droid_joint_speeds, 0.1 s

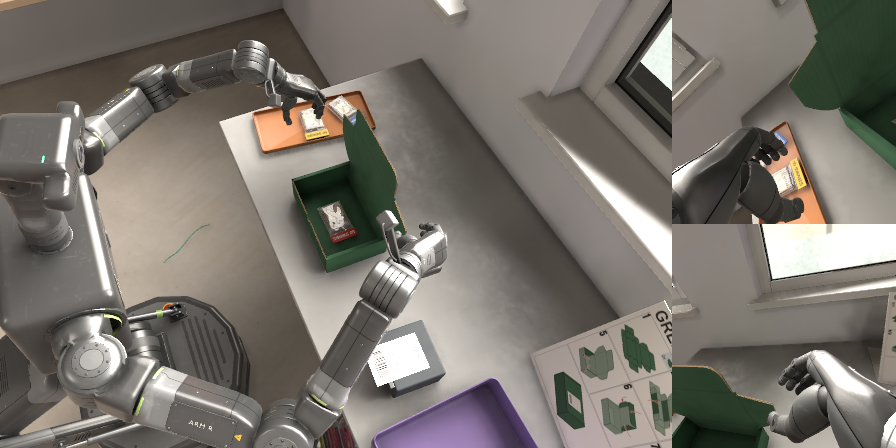R joints 87 43 -41 84 73 -69 57, 676 -197 1000, 13 70 -71, 98 -18 0, 38, tips 15 21 124, 21 73 125, 4 74 125, -13 74 121, -27 76 109. L joints 83 44 -48 94 55 -88 32, 630 258 888, 0 0 -100, -100 6 0, 61, tips 15 -9 124, 21 -84 125, 4 -85 125, -12 -85 122, -28 -87 109. Torso joints 147. Base. Camera 350 -543 1817, 21 45 -87, 91 -41 1

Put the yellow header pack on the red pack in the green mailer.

[0.00, 0.00, 0.00, 0.01, 0.00, 0.00, 0.00, 0.61, 0.000, 0.000, 0.000, 0.000, 0.000, 0.000, 0.000, 0.000, 0.000, 0.000, 0.000, 0.000, 0.000, 0.000, 0.000, 0.06, -0.04, 0.03, -0.55, 0.04, 0.21, -0.45, 0.36, 0.000, 0.000, 0.000, 0.000, 0.000, 0.000, 0.000, 0.000, 0.000, 0.000, 0.000, 0.000, 0.000, 0.000, 0.000, 0.000, 0.000, 0.000, 0.00]
